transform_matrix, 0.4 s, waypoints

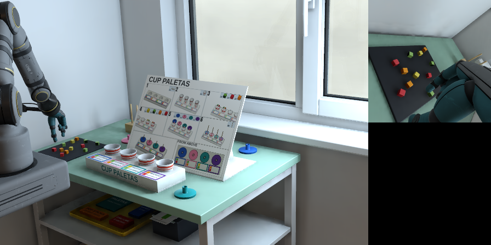R 437 300 93, -1 0 -100, 91 41 -1, 27, tips 13 11 105, 13 65 105, 5 37 62. Base. Camera -589 -1165 640, 72 63 -29, 64 -76 -6
matrix: -0.414 0.910 -0.006 0.437 0.910 0.414 -0.005 0.300 -0.002 -0.008 -1.000 0.093; gripper: 0.027; thumb: 0.013 0.011 0.105; index: 0.013 0.065 0.105; middle: 0.005 0.037 0.062
base: 0.000 0.000 0.000

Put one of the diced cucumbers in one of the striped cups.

matrix: -0.519 0.855 0.003 0.546 0.855 0.519 0.003 0.307 0.001 0.004 -1.000 0.084; gripper: 0.016; thumb: 0.013 0.015 0.104; index: 0.013 0.055 0.104
